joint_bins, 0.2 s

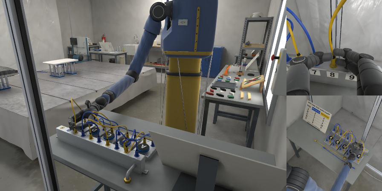R joints -3 23 9 88 0 -9 117, 841 -609 110, 96 -21 -18, -22 -97 -6, 2, tips 0 -15 159, 15 5 160, -15 13 160. Torso joints 924. Base. Camera 1641 -108 605, -93 -15 -34, -16 99 0

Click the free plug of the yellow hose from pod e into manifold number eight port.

128 129 126 126 129 130 129 0 128 128 128 128 128 128 128 128 128 128 128 128 128
